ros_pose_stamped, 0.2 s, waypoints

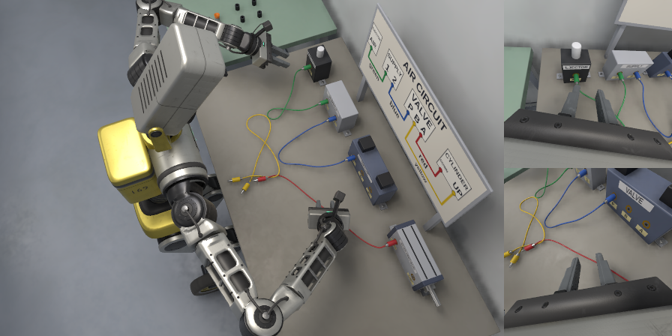R 413 -252 99, 27 62 -74, 92 -40 0, 30. L 487 255 138, 75 -27 -60, -33 -94 0, 30. Base. Camera 102 -599 1364, 11 39 -91, 94 -35 -4
right_pose: {position: {x: 0.4126, y: -0.2522, z: 0.0995}, orientation: {x: -0.781, y: -0.509, z: -0.302, w: 0.198}}
right_gripper: {position: 0.0296}
left_pose: {position: {x: 0.4869, y: 0.2550, z: 0.1384}, orientation: {x: 0.881, y: -0.151, z: 0.441, w: 0.077}}
left_gripper: {position: 0.0296}
base: {forward: 0.0000, left: 0.0000, turn_left: 0.000}

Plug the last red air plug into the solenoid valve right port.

right_pose: {position: {x: 0.4000, y: -0.2323, z: 0.0985}, orientation: {x: -0.736, y: -0.572, z: -0.285, w: 0.222}}
left_pose: {position: {x: 0.4869, y: 0.2549, z: 0.1386}, orientation: {x: 0.881, y: -0.151, z: 0.441, w: 0.077}}
